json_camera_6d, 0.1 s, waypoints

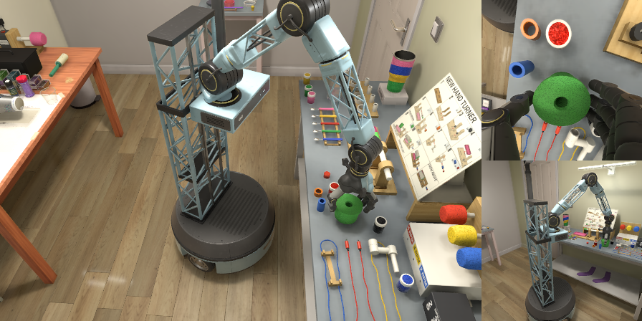R 400 163 1326, 2 70 71, 98 -14 11, 95, tips 0 -61 176, 30 58 178, 0 57 178, -30 58 178. Base. Camera 1132, -3 -71 -70
{"arm": {"position": [0.400, 0.163, 1.326], "rotation": [-0.174, -0.696, 0.697, 0.984, -0.140, 0.106], "gripper": 0.095, "thumb": [0.000, -0.061, 0.176], "index": [0.030, 0.058, 0.178], "middle": [0.000, 0.057, 0.178], "ring": [-0.030, 0.058, 0.178]}, "base": [0.000, 0.000, 0.000]}

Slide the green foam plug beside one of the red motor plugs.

{"arm": {"position": [0.399, 0.162, 1.326], "rotation": [-0.182, -0.693, 0.697, 0.983, -0.142, 0.116], "gripper": 0.095, "thumb": [0.000, -0.065, 0.176], "index": [0.030, 0.056, 0.177], "middle": [0.000, 0.055, 0.178], "ring": [-0.030, 0.056, 0.177]}, "base": [0.000, 0.000, 0.001]}
